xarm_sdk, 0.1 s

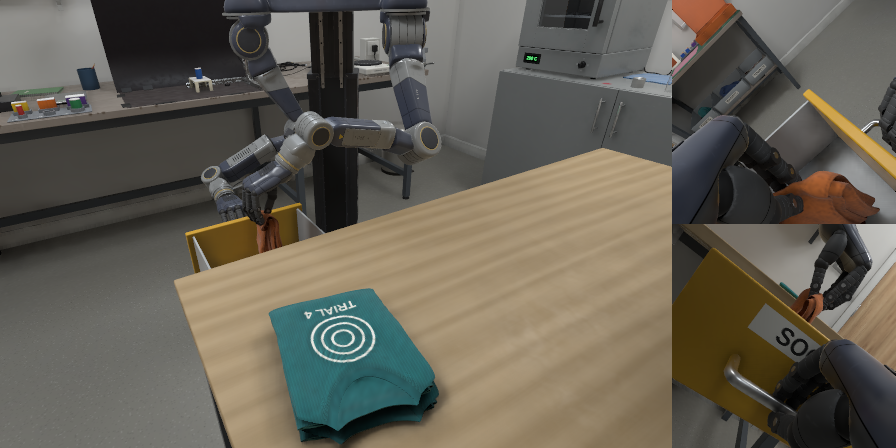R 351 -204 682, 51 35 -79, 65 44 62, 1, tips 15 40 124, 22 55 125, 4 56 125, -12 59 121, -27 57 108. L 465 -127 810, 5 -12 -99, -42 90 -13, 4, tips 14 -32 126, 22 -51 126, 4 -51 127, -13 -48 122, -28 -49 110. Base. Camera 1277 136 1255, -87 -9 -49, -9 100 -2
right.set_servo_cartesian([351.3, -203.6, 681.9, 141.7, -0.5, 124.3])
right.set_gripper_position(8)
right.move_thumb(15.4, 39.9, 123.9)
right.move_index(21.6, 55.4, 124.8)
right.move_middle(4.3, 56.1, 124.8)
right.move_ring(-12.3, 58.9, 121.3)
right.move_little(-27.2, 57.0, 108.4)
left.set_servo_cartesian([464.7, -127.1, 810.4, -172.4, -0.3, -155.1])
left.set_gripper_position(32)
left.move_thumb(14.4, -32.4, 125.9)
left.move_index(22.5, -50.9, 125.9)
left.move_middle(4.3, -51.0, 127.1)
left.move_ring(-13.0, -48.1, 122.4)
left.move_little(-28.0, -49.0, 109.7)
base.move(0.0, 0.0, 0.0)

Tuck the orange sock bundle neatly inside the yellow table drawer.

right.set_servo_cartesian([351.2, -201.9, 684.3, 141.5, -0.7, 124.3])
right.set_gripper_position(0)
right.move_thumb(19.7, 58.3, 116.7)
right.move_index(21.1, 50.3, 122.9)
right.move_middle(4.5, 53.9, 123.4)
right.move_ring(-12.6, 55.2, 119.6)
right.move_little(-27.1, 55.6, 108.1)
left.set_servo_cartesian([471.9, -108.8, 798.9, -174.1, -0.3, -155.2])
left.set_gripper_position(0)
left.move_thumb(16.9, -58.7, 117.0)
left.move_index(19.5, -40.0, 121.4)
left.move_middle(4.1, -42.9, 123.1)
left.move_ring(-12.6, -47.6, 121.8)
left.move_little(-27.9, -49.4, 109.6)
